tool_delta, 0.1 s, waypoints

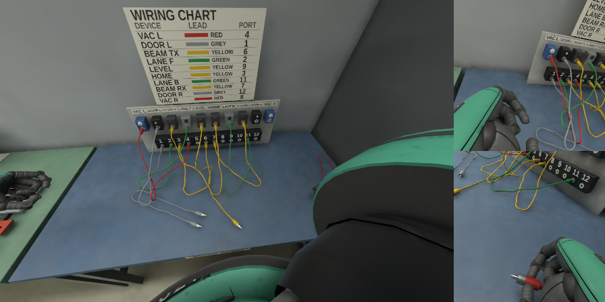R 372 556 270, -28 92 -28, -70 0 71, 1, tips 18 34 106, 19 57 107, 6 45 62, -10 43 56, -22 42 51. L -477 371 202, 75 65 15, 24 -5 -97, 11, tips 18 -28 106, 17 -65 108, 6 -43 74, -10 -40 66, -21 -39 60. Base. Head -28 45. Camera 595, 1 72 70, 100 -1 0

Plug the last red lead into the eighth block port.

R507524510497506507499t502517490i503485491m500500500r500500500l501499500 L500500500500500500501t500500501i500500500m500500500r500500499l500500500 B500499500 E501500
